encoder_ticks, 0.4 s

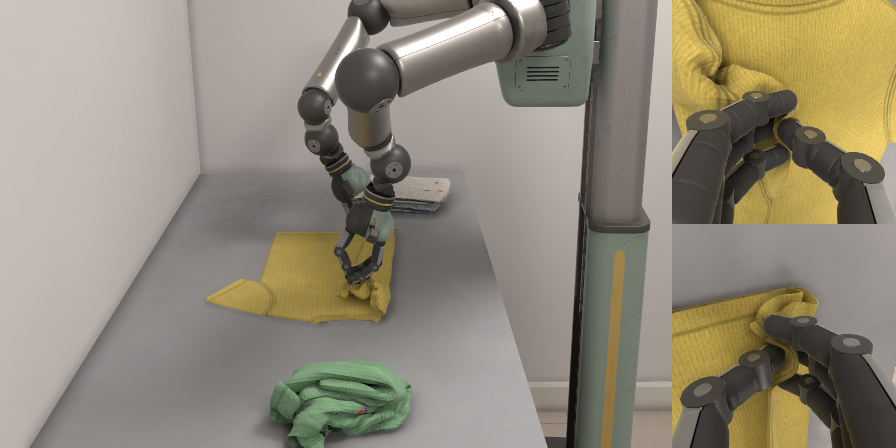R joints 83 18 -126 84 -66 24 -29, 385 -147 41, -51 -3 -86, -86 -5 51, 0, tips 0 -8 145, 23 -4 144, 0 9 150, -23 -1 144. L joints 80 43 -122 125 -56 -47 -12, 402 194 59, 33 1 -94, 94 6 33, 0, tips 0 4 144, 23 -1 144, 0 -12 148, -23 -2 144. Torso joints 836. Base. Camera 200 1886 763, 13 -93 -33, -99 -13 -3
2997,2250,615,3005,1298,2324,1720,0,0,-8,145,23,-4,144,0,9,150,-23,-1,144,2955,2532,660,3469,1416,1518,1909,0,0,4,144,23,-1,144,0,-12,148,-23,-2,144,836,0,0,2048

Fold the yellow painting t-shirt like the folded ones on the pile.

2979,2201,591,2903,1274,2403,1663,0,0,4,139,23,-4,144,0,-5,144,-23,-2,143,2930,2524,650,3438,1467,1476,1864,0,0,-4,139,23,-1,144,0,0,144,-23,-1,144,836,0,0,2048
